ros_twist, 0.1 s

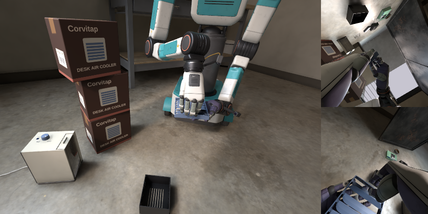R 429 -28 305, -26 1 -97, 95 15 -26, 12, tips 15 34 122, 21 61 122, 4 61 123, -12 62 119, -28 64 108. L 366 19 332, 47 -21 86, -62 62 49, 27, tips 55 -104 74, 27 -141 91, 4 -151 96, -18 -142 92, -39 -120 81. Camera 919 -44 575, -85 -19 -49, -24 97 5

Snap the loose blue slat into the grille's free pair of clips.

right_twist: {linear: {x: 0.000, y: 0.000, z: 0.000}, angular: {x: 0.00, y: 0.00, z: 0.00}}
right_gripper: {position: 0.012}
right_thumb: {thumb_x: 0.000, thumb_y: 0.000, thumb_z: 0.000}
right_index: {index_x: 0.000, index_y: 0.000, index_z: 0.000}
right_middle: {middle_x: 0.000, middle_y: 0.000, middle_z: 0.000}
right_ring: {ring_x: 0.000, ring_y: 0.000, ring_z: 0.000}
right_little: {little_x: 0.000, little_y: 0.000, little_z: 0.000}
left_twist: {linear: {x: 0.000, y: 0.000, z: 0.000}, angular: {x: 0.00, y: 0.00, z: 0.00}}
left_gripper: {position: 0.027}
left_thumb: {thumb_x: 0.000, thumb_y: 0.000, thumb_z: 0.000}
left_index: {index_x: 0.000, index_y: 0.000, index_z: 0.000}
left_middle: {middle_x: 0.000, middle_y: 0.000, middle_z: 0.000}
left_ring: {ring_x: 0.000, ring_y: 0.000, ring_z: 0.000}
left_little: {little_x: 0.000, little_y: 0.012, little_z: 0.011}
